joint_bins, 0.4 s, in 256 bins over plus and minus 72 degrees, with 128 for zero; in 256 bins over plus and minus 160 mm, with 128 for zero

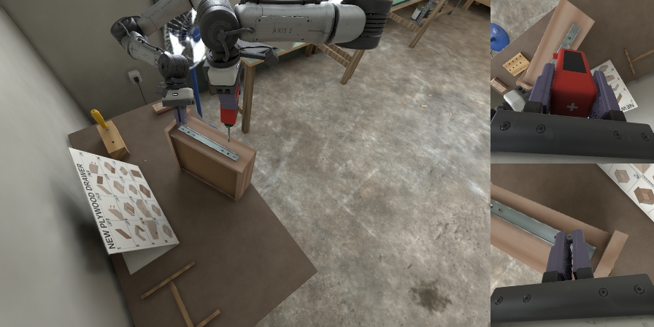R joints 64 39 -72 114 45 -66 -129, 556 -88 1109, 57 36 -74, 43 -90 -11, 6. L joints 112 21 -99 77 108 -101 -21, 578 111 1310, -5 13 -99, 97 25 -2, 42. Torso joints 465. Base. Camera 976 298 1700, -50 -17 -85, -39 92 5

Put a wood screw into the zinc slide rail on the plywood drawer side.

118 111 125 121 89 150 132 11 128 128 128 128 128 128 128 87 128 128 128 128
